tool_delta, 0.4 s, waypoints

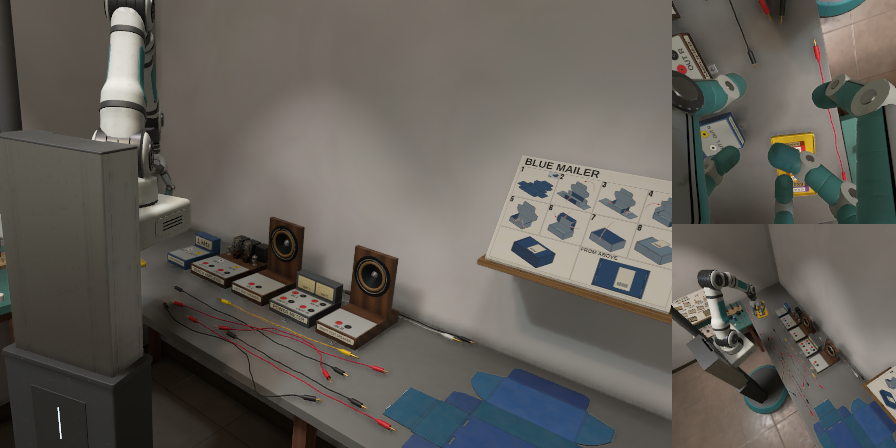R -546 463 1558, 0 100 0, -95 0 32, 60, tips 0 -59 147, 47 -15 147, -3 -4 129, -29 40 146, -47 -15 147. Base. Camera 787, 3 30 95, 100 -9 0

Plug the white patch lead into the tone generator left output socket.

R502497499500500500508t500500500i501500500m492489482r500500500l499500500 B469441500
